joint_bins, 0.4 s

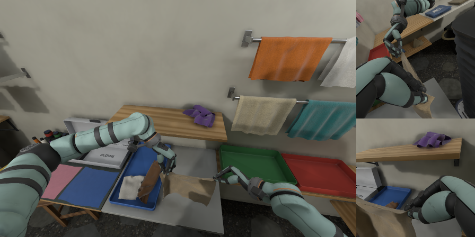R joints 7 47 -27 131 62 -49 78, 357 -91 302, -6 82 -57, 100 7 0, 0, tips 11 39 103, 19 41 105, 3 42 107. L joints 54 53 -52 108 133 -84 0, 345 96 326, -36 -3 -93, -5 100 -1, 0, tips 12 -31 105, 18 -43 106, 3 -42 106. Torso joints 401. Base. Head 9 36. Camera 84 13 770, 80 12 -59, 15 -99 0

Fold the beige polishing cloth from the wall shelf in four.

136 133 125 145 113 80 160 0 128 128 128 128 128 128 128 128 128 118 125 125 133 111 137 124 0 128 128 128 128 128 128 128 128 128 128 128 128 128 128 128
